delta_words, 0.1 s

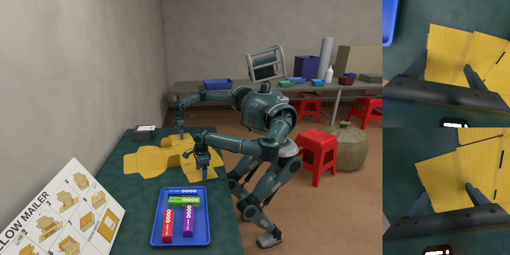R -100 657 1406, 1 100 -5, 28 -5 -96, 90. L 27 658 949, -1 100 3, -28 -3 96, 91. Base. Camera 672, -1 39 92, 100 4 0

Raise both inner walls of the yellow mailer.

R left 3 down 2 away 5 cw 1 L left 10 down 1 away 12 tipaway 1 cw 1 tipleft 1 close 1 B500500500
